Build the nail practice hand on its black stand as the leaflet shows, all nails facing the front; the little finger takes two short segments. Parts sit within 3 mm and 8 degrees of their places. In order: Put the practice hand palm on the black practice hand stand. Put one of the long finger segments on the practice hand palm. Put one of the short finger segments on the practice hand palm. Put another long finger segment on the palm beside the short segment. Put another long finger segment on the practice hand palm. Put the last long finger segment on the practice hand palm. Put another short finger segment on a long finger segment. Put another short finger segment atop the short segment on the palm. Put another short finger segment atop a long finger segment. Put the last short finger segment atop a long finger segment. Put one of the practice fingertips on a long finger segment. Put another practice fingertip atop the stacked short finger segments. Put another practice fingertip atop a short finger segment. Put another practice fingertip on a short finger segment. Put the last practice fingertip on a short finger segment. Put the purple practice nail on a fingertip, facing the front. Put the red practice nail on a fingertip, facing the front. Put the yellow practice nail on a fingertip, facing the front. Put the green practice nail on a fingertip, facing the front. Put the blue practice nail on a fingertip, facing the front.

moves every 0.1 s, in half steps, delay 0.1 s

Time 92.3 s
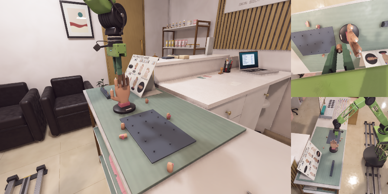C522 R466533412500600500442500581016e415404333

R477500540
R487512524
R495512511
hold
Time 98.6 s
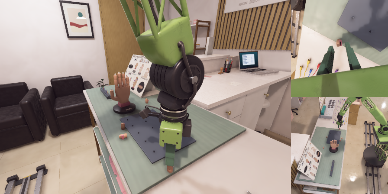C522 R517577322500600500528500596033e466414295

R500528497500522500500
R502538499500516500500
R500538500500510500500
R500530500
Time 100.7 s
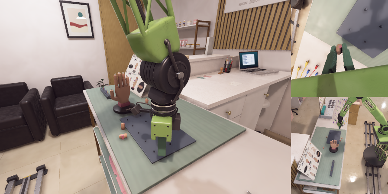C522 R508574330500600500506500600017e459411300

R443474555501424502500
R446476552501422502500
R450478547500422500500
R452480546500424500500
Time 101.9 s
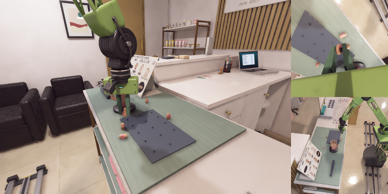C522 R480560360500600500400500496017e435402314

R468482549501424502500
R472482551500424500500
R472482554500424500500
R473480556500422500500
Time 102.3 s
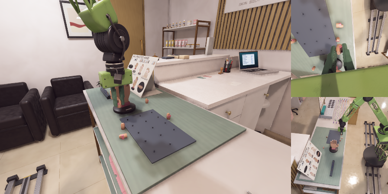C522 R473556373500600500423500436017e427401320

R476482556500422500500
R474480557501424502500
R476480560501424502500
R476480563502424499500
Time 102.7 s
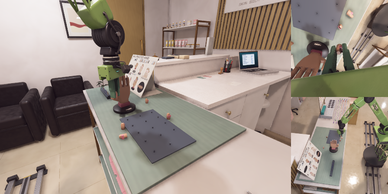C522 R467551385500600500471500404017e422401325

R474480567502424499500
R473476573500424500500
R471478577500424500500
R469480581500430500500
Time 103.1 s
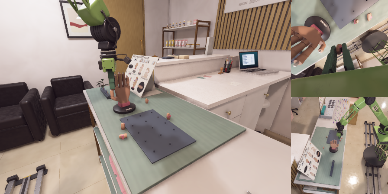C522 R462547399500600500521500402017e418402329

R473486573501442502500
R476496560501458502500
R484508540500476500500
R490512524502490499500
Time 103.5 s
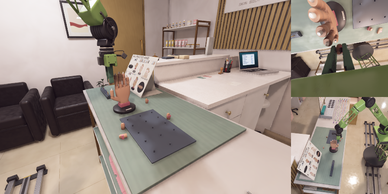C522 R457545413500600500556500417017e414406337

R497508510
R500502503
hold
hold
hold
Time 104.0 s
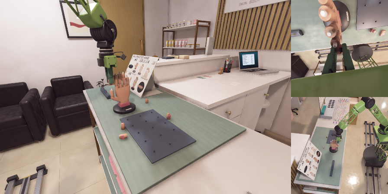C522 R456547415500600500558500419017e413407339

R500504500
R500510500
R500512500
R500510500
R500510500
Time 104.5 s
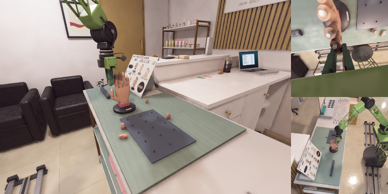C522 R456548415500600500558500419017e414408340

R500512500
R500512500
R500510500
R500510500
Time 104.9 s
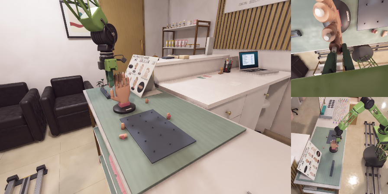C522 R456551415500600500558500419017e414409341

R500510500
R500510500
R500510500
R500510500
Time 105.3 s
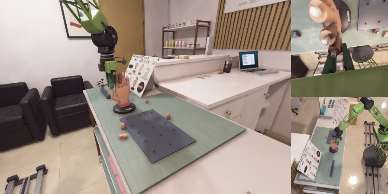C522 R456553415500600500558500419017e415410342

R500510500
R500506500
hold
hold
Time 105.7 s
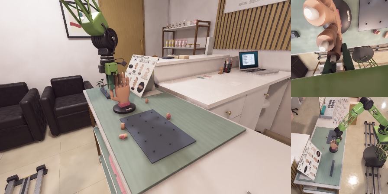C522 R456555415500600500558500419017e415411342

hold
R500502500500500500516
hold
hold
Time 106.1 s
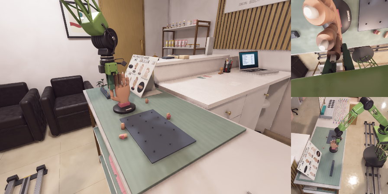C522 R456555415500600500558500419024e415411342

hold
hold
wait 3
R500476497
R500452493
